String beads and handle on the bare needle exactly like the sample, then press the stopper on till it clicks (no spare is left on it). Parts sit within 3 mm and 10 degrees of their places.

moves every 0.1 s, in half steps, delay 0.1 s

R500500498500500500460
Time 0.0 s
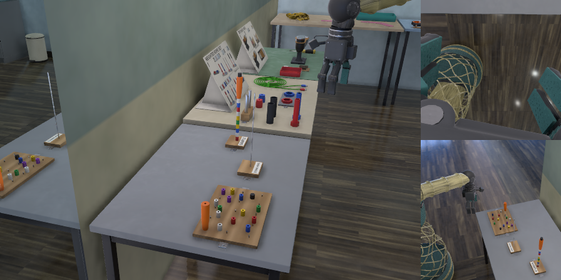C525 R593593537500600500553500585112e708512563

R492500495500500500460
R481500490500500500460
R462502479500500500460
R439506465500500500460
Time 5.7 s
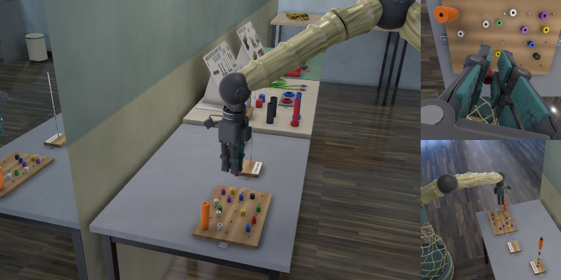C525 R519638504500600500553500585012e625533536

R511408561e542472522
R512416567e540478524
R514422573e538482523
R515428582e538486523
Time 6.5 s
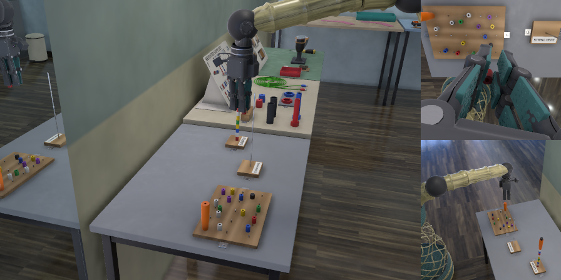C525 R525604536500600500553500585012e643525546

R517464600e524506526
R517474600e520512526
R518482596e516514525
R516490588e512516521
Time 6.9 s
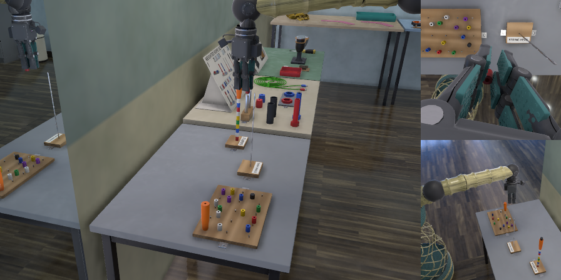C525 R528596555500600500553500585012e648527553

R513494577e508516519
R512498565
R509500557
R508502545
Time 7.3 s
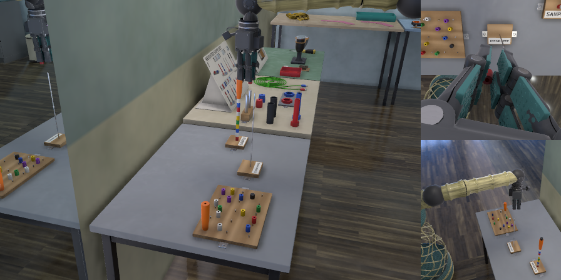C525 R532594575500600500553500585012e651530557

R507502535
R504502522
R501500512
R500500504
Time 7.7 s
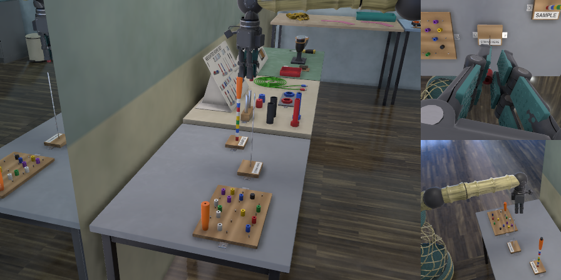C525 R533595584500600500553500585012e651532559

R500500500
hold
hold
R506510495
R513520491
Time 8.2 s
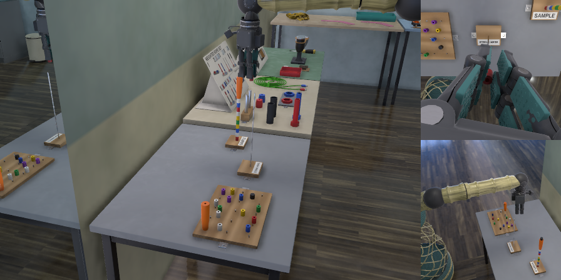C525 R533595584500600500553500585012e651532559

R517524489
R517524491e519504516
R508528495
R502530498
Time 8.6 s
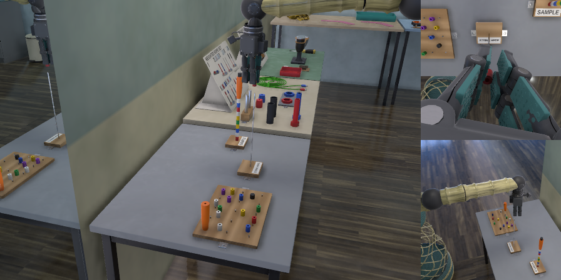C525 R536600582500600501553499585012e655532561

R500526498
R500522498
R500522498
R500526500
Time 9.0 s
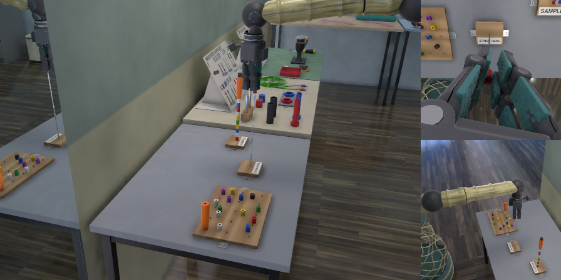C525 R537606582500600500553500585012e655534562

R500524500
R500516500
R500506498
hold
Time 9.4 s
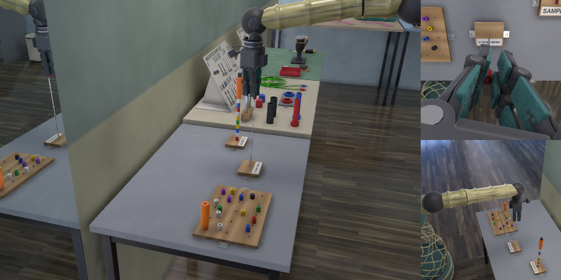C525 R537611582500600500553500585012e654535563

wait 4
R500498498
hold
hold
hold
R498500498500500500511
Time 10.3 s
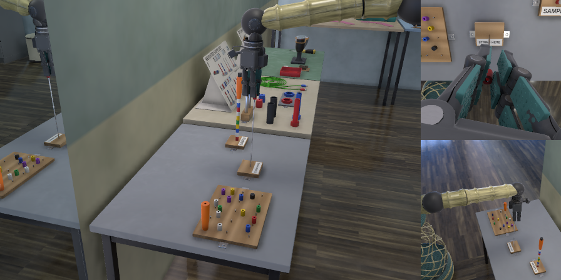C525 R537611582500600500553500585012e654535563

hold
hold
R500498500
hold
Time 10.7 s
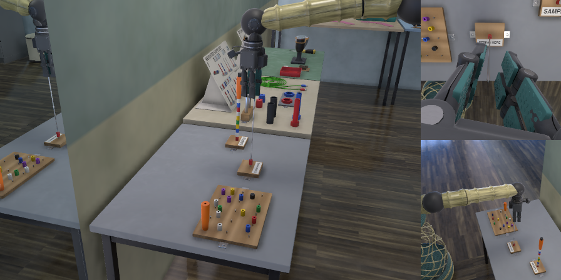C525 R537611582500600500553500585023e654535563

hold
hold
hold
hold
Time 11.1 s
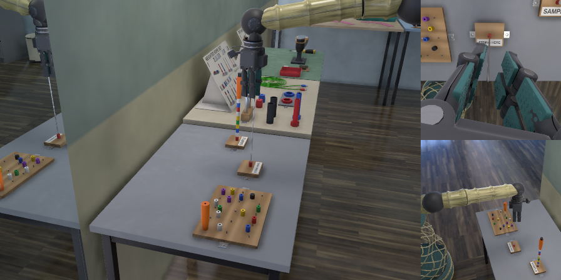C525 R537611582500600500553500585023e654535563

R500488498500500500505
R498472496e502496498
R492454481
R481448462
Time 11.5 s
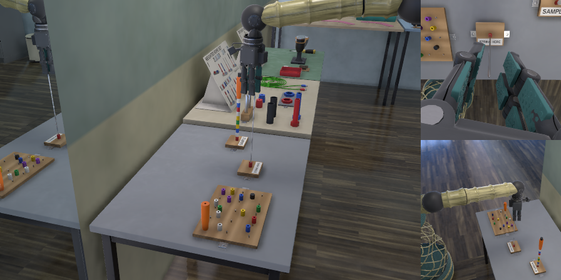C525 R536607581500600500553500585028e654534563

R468466433
R456494412e463492467
R452516407e457500468
R454530412e455504468
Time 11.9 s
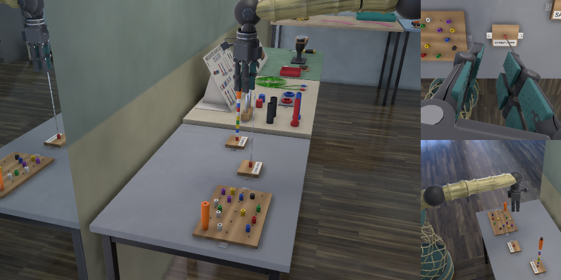C525 R529602566500600500553500585028e649531556

R457540414e454508470
R457550416e454514470
R459558422e454518472
R462568426e456522474
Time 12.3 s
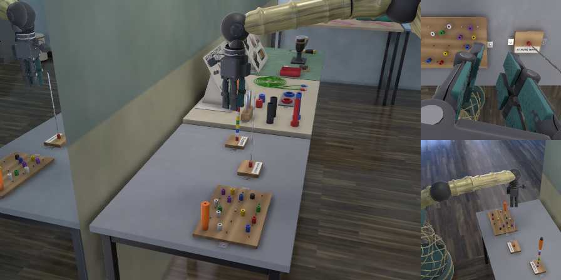C525 R519611548500600501553499585028e639532549

R466574431e456526478
R469578437e458528478
R471582443e458534480
R472588447e460538480
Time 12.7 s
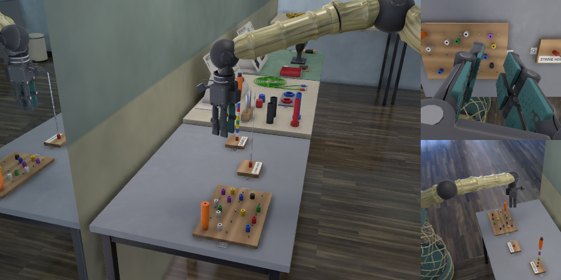C525 R512628534501600500553499585028e629538544

R476592454e461542483
R479594460e463544485
R485594467e465546489
R488596473e469548491
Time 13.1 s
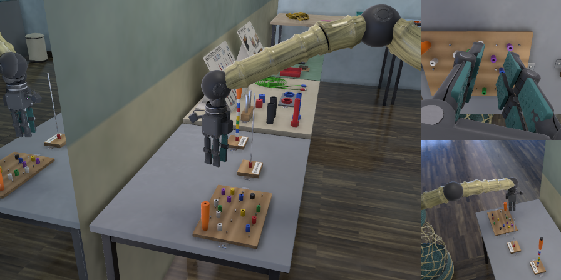C525 R507648524501600500553500585028e619547540

R492592481e472548494
R493582489
R497570494
R500560496
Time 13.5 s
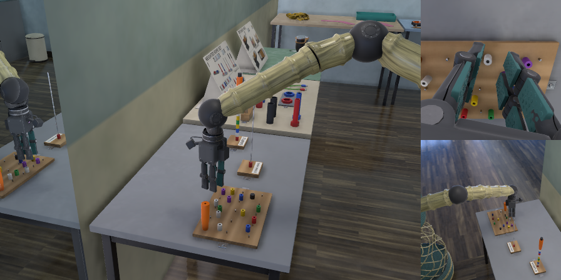C525 R505668520501600500553500585028e613558538

R500548500
R500536500
R500524500
R500512500e499512506
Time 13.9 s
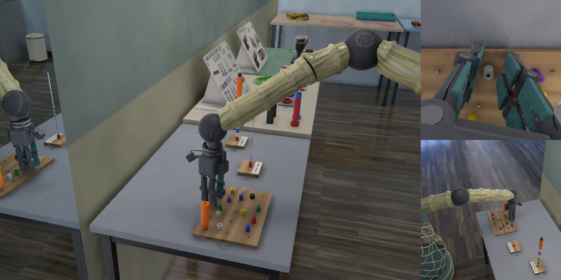C525 R505678520500600500553500585028e610563537

R500504500
hold
hold
hold
R500500500500500500472
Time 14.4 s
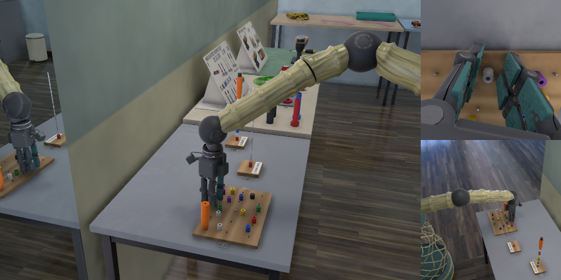C525 R505679520500600500553500585028e610565538

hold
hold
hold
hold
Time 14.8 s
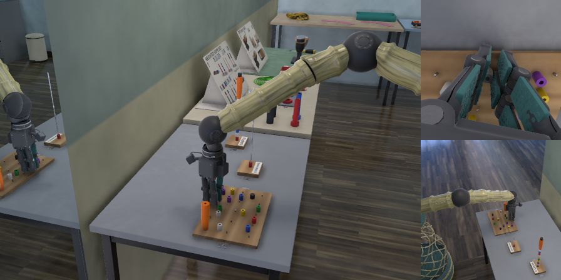C525 R505679520500600500553500585012e610565538

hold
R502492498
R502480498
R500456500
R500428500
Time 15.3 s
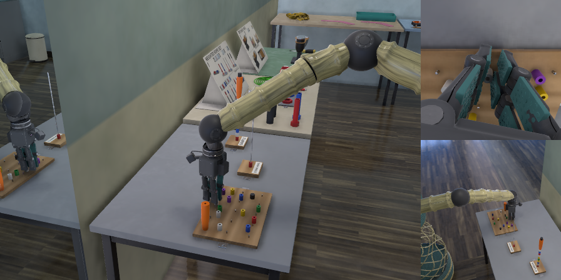C525 R505677520500600500553500585012e611564538

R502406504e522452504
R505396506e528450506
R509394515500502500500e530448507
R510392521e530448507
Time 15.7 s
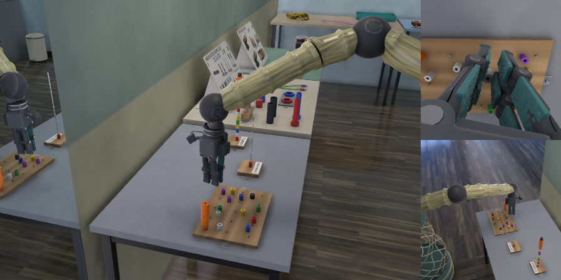C525 R506658521500600500553500585013e615553538

R514394527e533450509
R517398534498502498500e535454511
R520402542e537458513
R524404548e539462515
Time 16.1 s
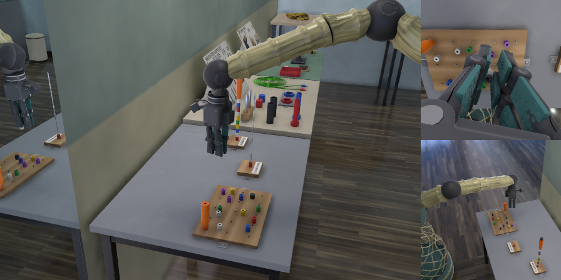C525 R508636527500600500554500584012e623542540

R528410553500502500500e542466520
R531414561e542468522
R534422569e542472524
R538430574500502498500e544478526
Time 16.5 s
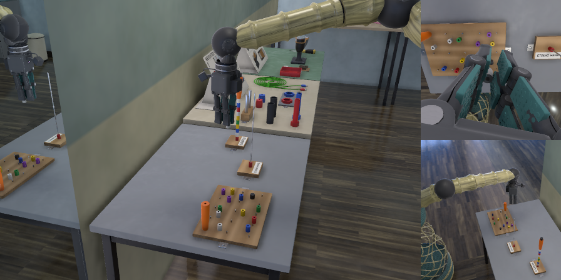C525 R514616539499600500555501583012e633534545

R541440580e544484528
R543450586e544488528
R542460588e544494530
R544472588502502500500e541498532
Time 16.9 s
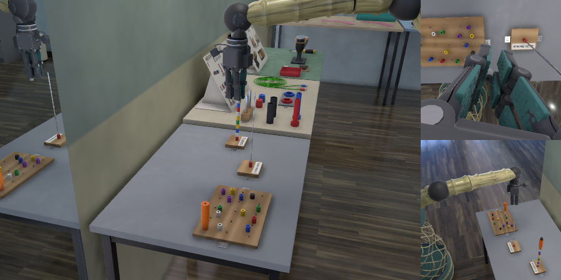C525 R522603553500600499556501583012e643530551

R541484582e535502531
R536490573e530504527
R531498561e522506522
R524502548e519506518
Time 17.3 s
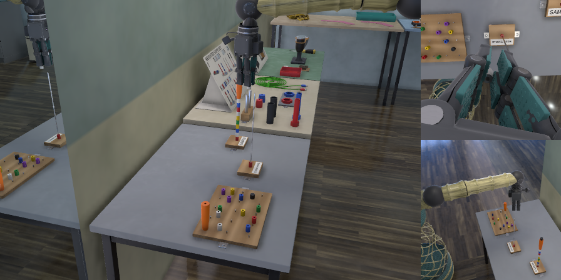C525 R532598574500600500557500582012e651530558

R517502534e511506513
R510502519
R505500508
R502498502
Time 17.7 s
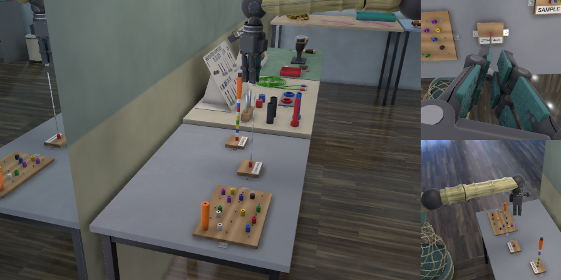C525 R536598582500600500557500582012e654532561

hold
hold
R502510498
R504518496
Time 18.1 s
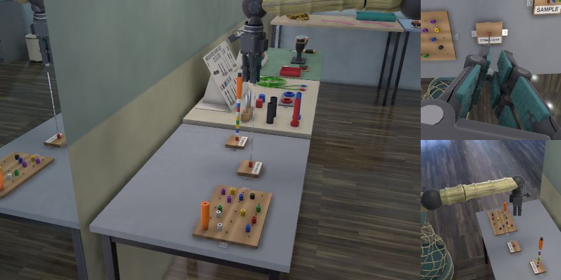C525 R536598583500600500557500582012e655532561

R504524496
R504524498
R502522498
R500520498
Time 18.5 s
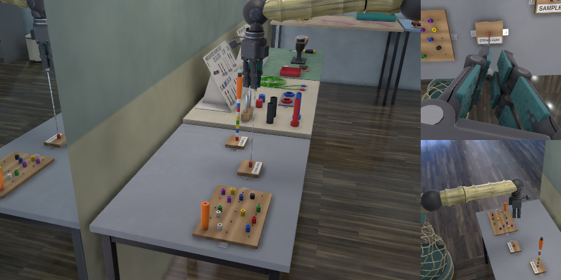C525 R537604582500600500557500582012e655532562

R498522498
R500526500500500500511
R500524500
R500518498
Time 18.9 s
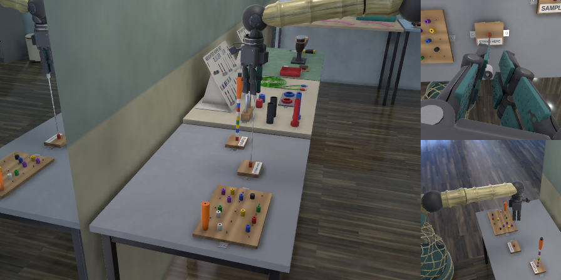C525 R537608582500600500557500582017e655534562

Re499508506
hold
R500500500
hold
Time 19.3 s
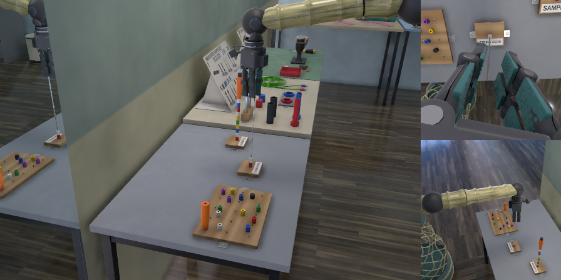C525 R537611582500600500557500582023e655535563

hold
hold
R500486500
R500470496
R498454476
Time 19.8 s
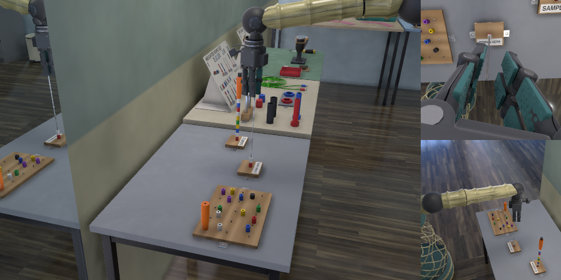C525 R537609582500600500557500582023e655535563

R496450451
R493466421e498472480
R491490401e494476479
R489510395500502498500e488478475
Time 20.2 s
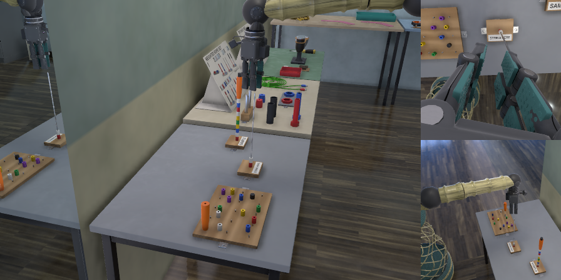C525 R536601570500600501557500582023e655529559

R489516395e484480473
R489522395e482484474
R491530397498502500500
R491538401
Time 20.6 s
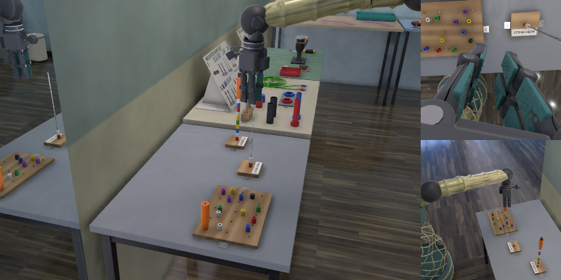C525 R534605547500600501558499582023e652524554

R491542401e474494474
R492548403e470500475
R492554409e468502475
R492560411e464506473
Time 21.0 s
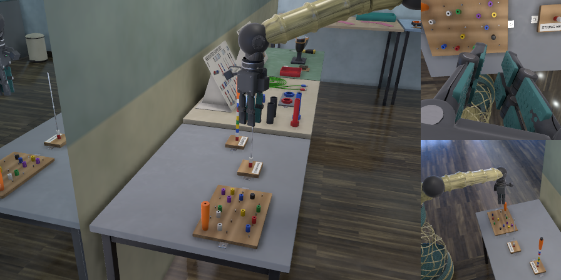C525 R532615526500600500558499581023e646523547

R492564413500502500500e460510470
R493568417e458514472
R493572423
R494580429498502502500
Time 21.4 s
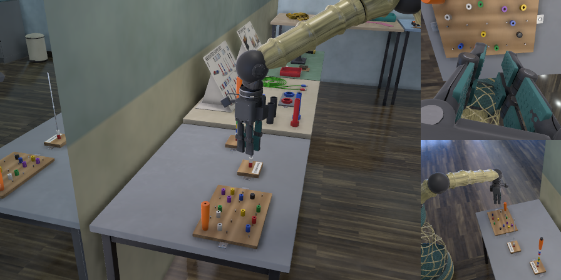C525 R530630507501600501559499581023e637525541

R493584437e456526474
R495588443e454534476
R496594449e452538476
R497594462500502500500e456538478
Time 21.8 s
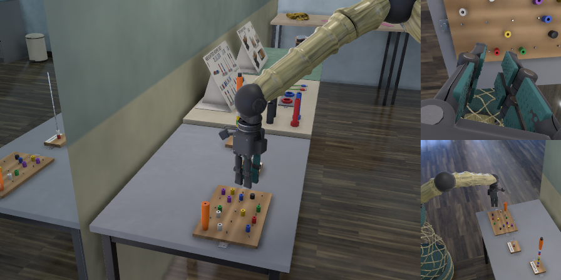C525 R529649494501600500560500580023e627530534

R497588470e459540482
R498574482e469536489
R501560490e476530494
R500540496
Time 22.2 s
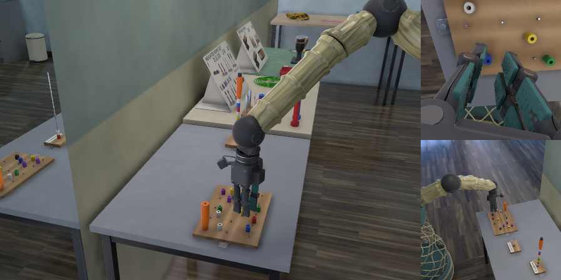C525 R529665488501600500561500580023e618539530

R500524498
R500510500
hold
hold
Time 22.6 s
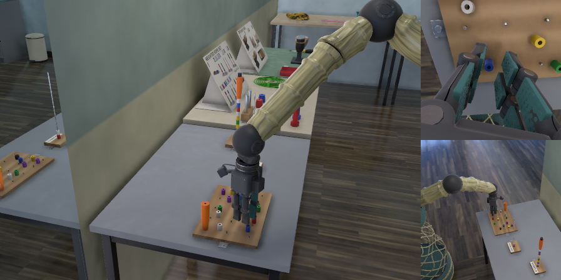C525 R529672488501600500561500580023e616542530

R500506500
R498516502
R498526502
R498532502
R500524500
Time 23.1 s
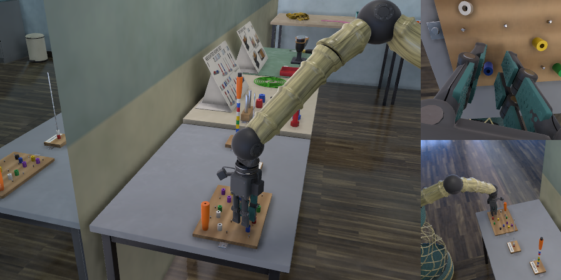C525 R528675488501600500561500580023e614544529

R500514498
R500506498
hold
hold
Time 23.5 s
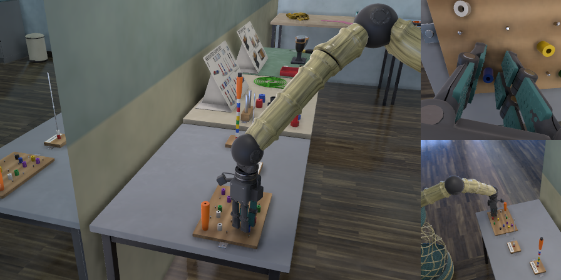C525 R528679488501600500561500580023e613546529

R502500500
hold
R500500500
hold
hold
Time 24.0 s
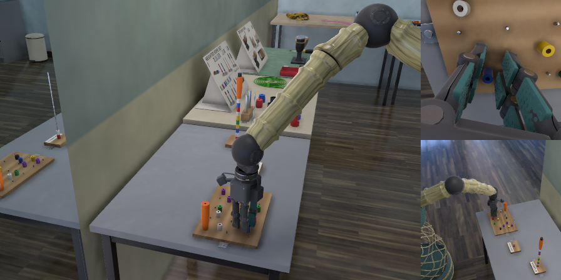C525 R528679488500600500561500580023e613546529

R500500500
hold
hold
R500500500500500500477
Re501504506
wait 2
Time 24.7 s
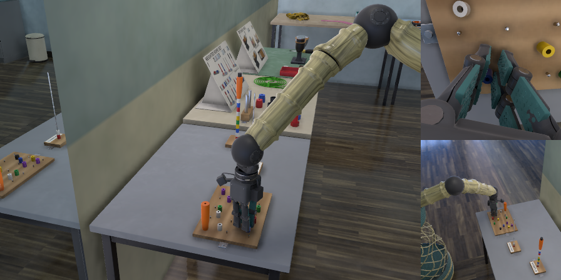C525 R528679488500600500561500580013e613546529

R500494500
R500480500
R500458500
R502432500e524464504
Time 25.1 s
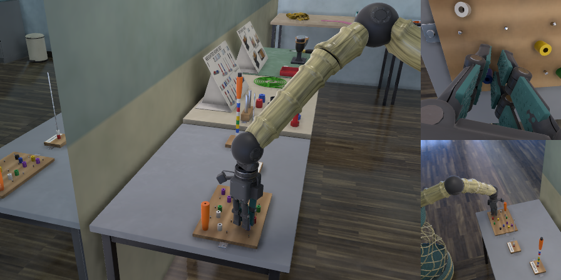C525 R528676488500600500561500580012e614545529

R502410504e533454509
R503400512500502500500e539452511
R500394520e543452514
R502396528500502498500e545456516
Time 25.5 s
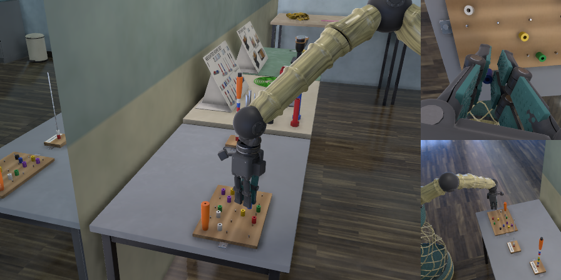C525 R529656490500600500561500579012e620535531

R503400536500502498500e544460520
R504404547e546464522
R505408555500502500500e546468524
R507412561500504500500e546474524
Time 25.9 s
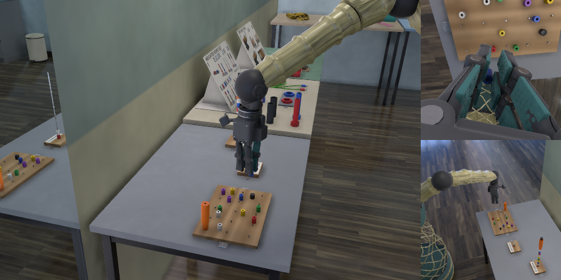C525 R529637497500600500562500579012e630526535

R506418567e544480526
R506424575500502498500e540484526
R507430581500502498500e538488527
R509438585500502500500e536494527
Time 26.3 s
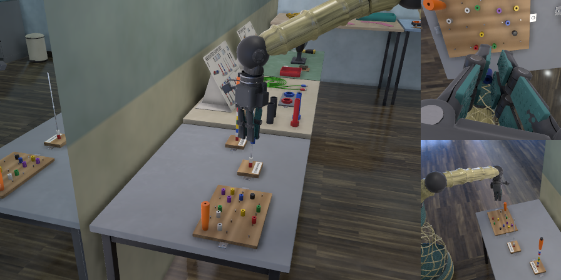C525 R531617514500600500564500577012e641521541

R508444589500502500500e534498527
R508448593502504500500e530500527
R508456595e526504526
R509464599
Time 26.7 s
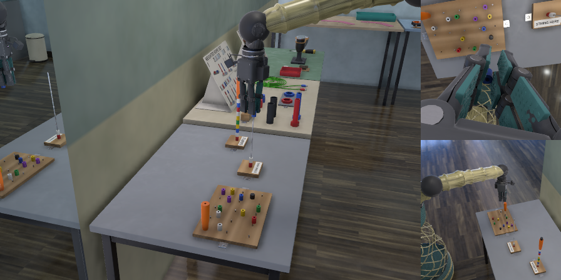C525 R532605534500600500565500576012e648521547

R509470601500502500500
R509476603500504500500e516516525
R509484601e512522527
R507490599e508522525
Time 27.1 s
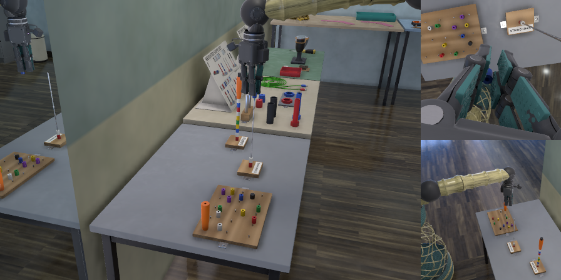C525 R534599557500600499567501575012e653523553

R506494591502502500500e504520520
R507498579e502520518
R506502565
R506502551
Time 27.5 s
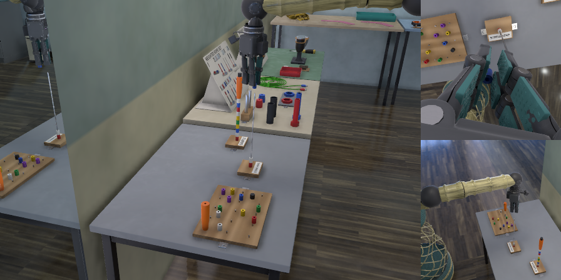C525 R536598576500600500567500574012e655528558

R503502536
R502502520
R501500510
hold
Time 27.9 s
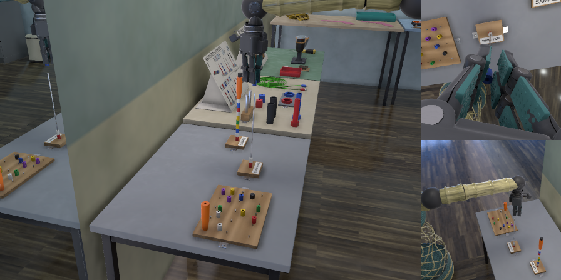C525 R537599583500600500567500574012e654531560

R500500500
hold
hold
R502508496
